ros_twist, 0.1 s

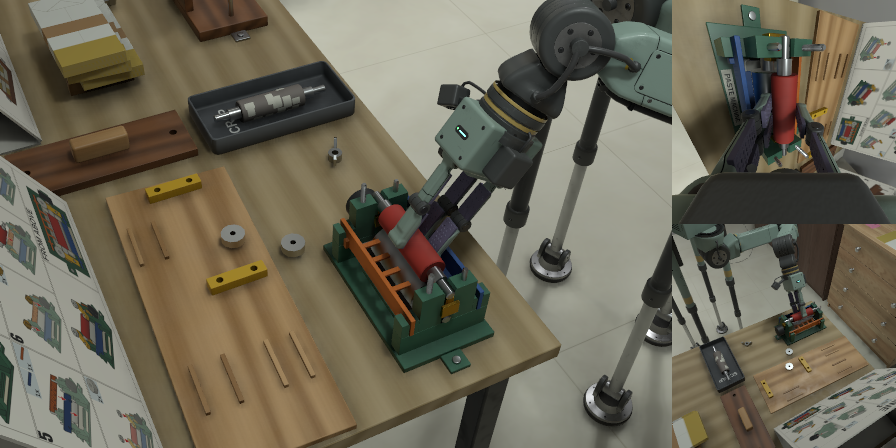R 692 3 870, 53 -23 -82, 75 -32 58, 29. Camera 1224 328 1514, -54 -44 -72, -65 76 2

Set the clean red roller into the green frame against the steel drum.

twist: {linear: {x: 0.000, y: 0.000, z: 0.000}, angular: {x: 0.00, y: 0.00, z: 0.00}}
gripper: {position: 0.045}
